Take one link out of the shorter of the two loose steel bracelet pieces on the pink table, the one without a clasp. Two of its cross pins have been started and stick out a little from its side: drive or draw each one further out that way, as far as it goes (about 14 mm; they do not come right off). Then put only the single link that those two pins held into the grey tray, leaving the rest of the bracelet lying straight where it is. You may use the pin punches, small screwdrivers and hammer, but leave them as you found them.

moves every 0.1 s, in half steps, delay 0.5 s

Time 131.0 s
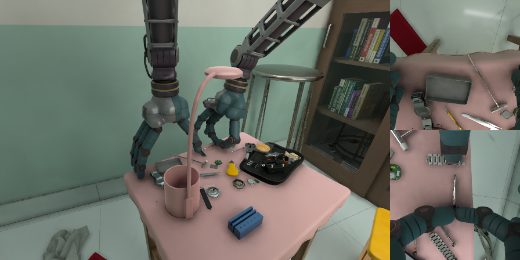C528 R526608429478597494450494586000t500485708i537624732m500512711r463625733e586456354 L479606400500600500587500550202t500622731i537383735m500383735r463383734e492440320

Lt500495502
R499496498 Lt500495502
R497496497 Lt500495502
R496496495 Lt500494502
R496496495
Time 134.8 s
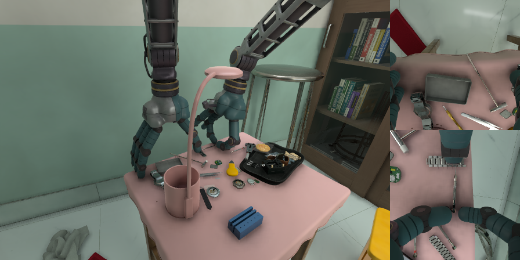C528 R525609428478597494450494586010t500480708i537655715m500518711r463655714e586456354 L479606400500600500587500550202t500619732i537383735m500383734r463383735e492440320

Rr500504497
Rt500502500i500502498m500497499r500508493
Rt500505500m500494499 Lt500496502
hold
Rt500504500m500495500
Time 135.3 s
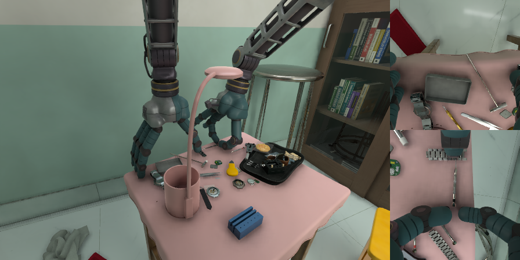C528 R528609430478597494450494586009t500480707i537662709m500518711r463657713e587457354 L480606400500600500587500550202t500619732i537383735m500383734r463383735e492440320

Rt500504500m500496500r500504496
hold
Rt500500499i500500501m500498499r500503497
Rt500500499i500493506m500498498r500499500
Rt500501499i500491508m500497498r500498502
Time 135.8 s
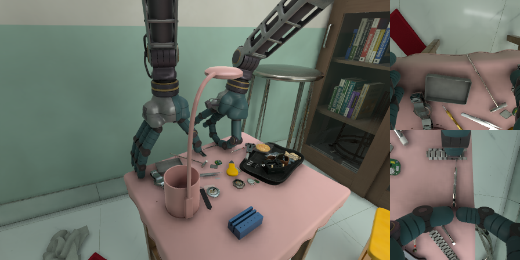C528 R528609430478597494450494586001t500483708i537664706m500513710r463660710e587457354 L479606400500600500587500550202t500620732i537383735m500383734r463383735e492440320

Ri500490508m500497499r500497502
Ri500490508r500499500
Ri500492506
R497496497i500493505r500503498
R493496495
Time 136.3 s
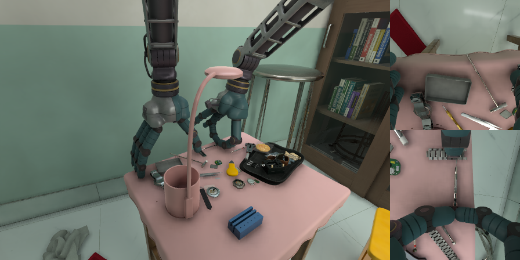C528 R528609430478597494450494586000t500485707i537663708m500511710r463658712e587457354 L479606400500600500587500550202t500620732i537383735m500383734r463383735e492440320

R491496495i500497502
R489496493t500504498i500499500m500493496r500504497 Lt500495502
R487498490t500506497m500490495 Lm500500501
R486498488t500505498m500492496
R486498488m500492496 Lt500495502
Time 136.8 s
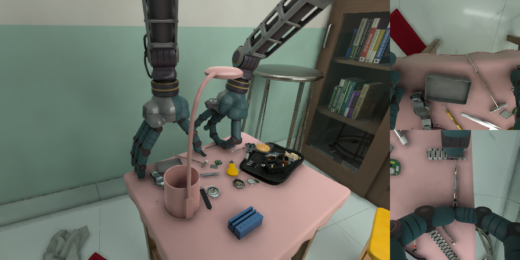C528 R528609430478597494450494586000t500485707i537649719m500510710r463648720e587457354 L479606400500600500587500550202t500620732i537383735m500383734r463383735e492440320

R486498488t500505497i500501500m500491495 L500512490r500500499
R486498488t500506497 Lr500499500
R487498490i500499501m500490495 Lt500497501r500499500
R490496490t500507496m500489494r500499500 Lm500500499
Ri500498501 Lr500501500
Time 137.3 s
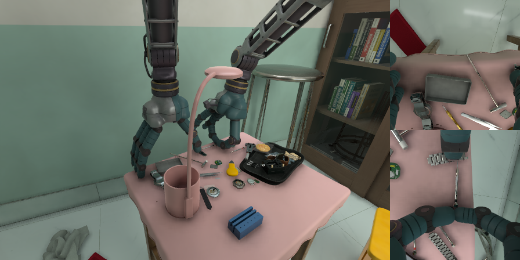C528 R526609429478597494450494586000t500486707i537646720m500509710r463654716e586456354 L479605400500600500587500550202t500619732i537383735m500383735r463383735e492440320

Rt500507496i500498501m500488493r500499500 Lt500499501
Rt500504498i500489507m500493496r500489507
Rt500500499i500489506m500498499 Lt500500501
Rt500499500i500489506m500500499r500489507
Rt500499500i500498501m500500499r500491505 Lt500501500m500499500r500500501
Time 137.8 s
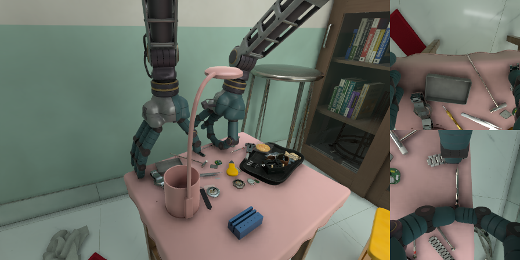C528 R525609428478597494450494586000t500486707i537646721m500509709r463653716e585456354 L479605400500600501586500550202t500617733i537383735m500384735r463382734e492439320

Ri500505497r500497502
Ri500508496m500499500r500502499
Ri500508496r500505497
Ri500506497r500505497 Lt500499500r500501500
Ri500503498
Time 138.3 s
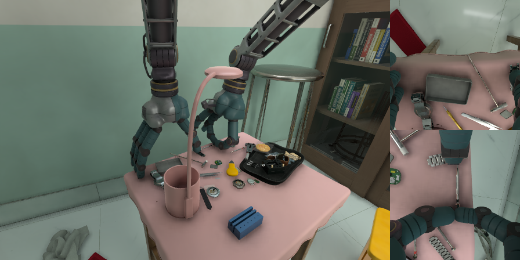C528 R525609428478597494450494586000t500485707i537634727m500510710r463642723e585456354 L479605400500600501586500550202t500618733i537383735m500384735r463383734e491439320

Lt500499500
Ri500501499r500502499 Lt500499500
Ri500501499
Rt500501500
Rm500498500
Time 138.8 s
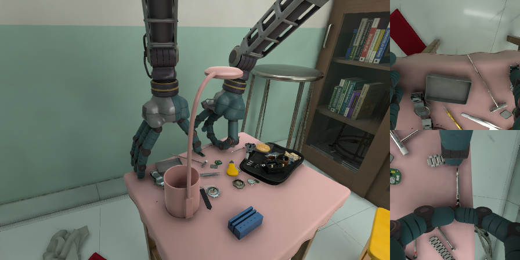C528 R525609428478597495450493586000t500485707i537643723m500510709r463642723e585456354 L479605400500600500586500550202t500619732i537383735m500383735r463383735e492439320

hold
Lr500501500
hold
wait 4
Lt500498501
hold
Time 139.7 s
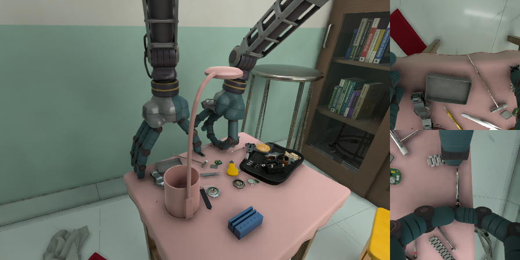C528 R525609428478597494450493586000t500485707i537645721m500510710r463645721e585456354 L479606400500600500586500550202t500620731i537383735m500383735r463383734e492440320

hold
Lm500501499
Lt500498502
hold
Lm500499500
Lm500499501
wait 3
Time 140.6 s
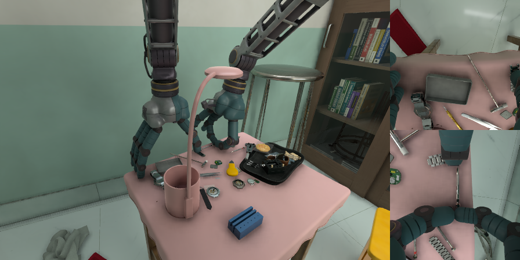C528 R525609428478597494450493586000t500485707i537645721m500510710r463645721e585456354 L479606400500600500586500550202t500620732i537383735m500384734r463383734e492439320

hold
Lt500498500
hold
Rt500502499m500497499 Lm500501500
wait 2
Rm500498500
hold
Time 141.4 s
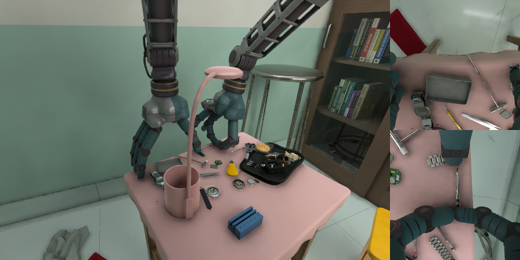C528 R525609428478597495450493586000t500485707i537645721m500510710r463645721e585456354 L479605400500600501586500550202t500619732i537383735m500383735r463383734e492439320

R496498495
R499496498
R500496500t500500499i500503498m500500499r500502498
Rt500498500i500510493m500503500r500510493
Rt500495500i500516488m500507500r500517487 Lt500498502
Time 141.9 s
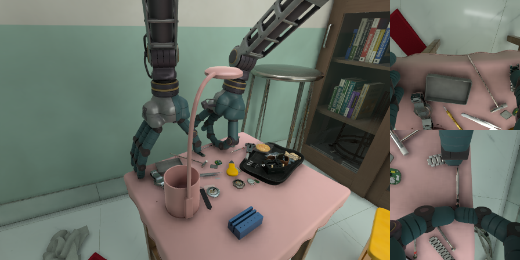C528 R525609428478597494450493586000t500485707i537645721m500510710r463645721e585456354 L479606400500600500586500550202t500620731i537383735m500383734r463383734e492439320

Rt500495501i500516488m500507501r500516487 Lt500497502
Lr500500501
Rt500499500m500502500
hold
hold
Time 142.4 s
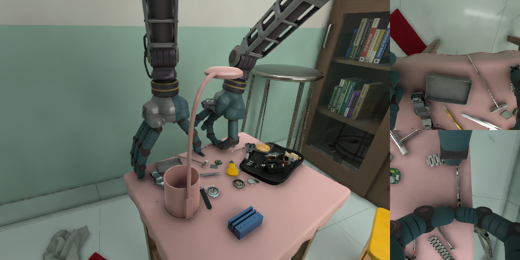C528 R525609428478597494450494586000t500484707i537651717m500511710r463651717e585456354 L479606400500600500586500550202t500620731i537383735m500383734r463383734e492440320

Lr500501500
R502494499 L498508491495500507500
R504492502500498500500 L498504491497500505500
R501492504500492500500 L499500493
R497494505500484500500 L501496494498500504500
